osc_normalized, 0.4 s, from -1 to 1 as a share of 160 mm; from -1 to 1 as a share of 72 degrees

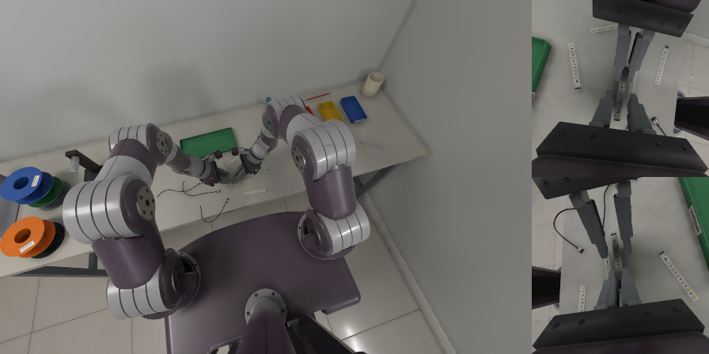R 429 -26 33, -5 59 -81, 100 6 -2, 11. L 426 28 44, 1 -54 -84, -100 -6 2, 28. Camera 3 -18 849, 42 -13 -90, -29 -96 0

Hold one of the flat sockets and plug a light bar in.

[0.013, -0.207, 0.054, -0.009, -0.008, -0.031, 1.00, -0.074, 0.159, 0.108, 0.011, -0.009, -0.064, 0.40]
